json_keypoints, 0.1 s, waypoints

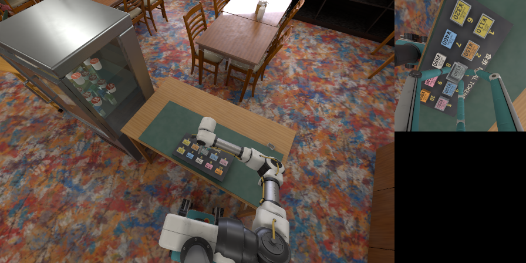R 487 65 88, -2 1 -100, 94 -34 -2, 35, tips 0 -34 200, 15 10 201, -15 11 202. Base. Camera 49 9 1128, 47 11 -88, 23 -97 0
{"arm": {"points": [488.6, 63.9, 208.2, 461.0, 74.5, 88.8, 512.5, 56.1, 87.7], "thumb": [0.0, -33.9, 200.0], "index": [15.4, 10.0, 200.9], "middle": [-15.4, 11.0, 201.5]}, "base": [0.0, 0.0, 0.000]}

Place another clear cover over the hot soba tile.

{"arm": {"points": [461.0, 121.2, 206.3, 442.7, 129.2, 86.3, 479.6, 113.5, 86.3], "thumb": [0.0, -20.8, 197.3], "index": [7.1, -2.2, 197.0], "middle": [-10.5, 5.3, 199.9]}, "base": [0.0, -0.7, 0.000]}
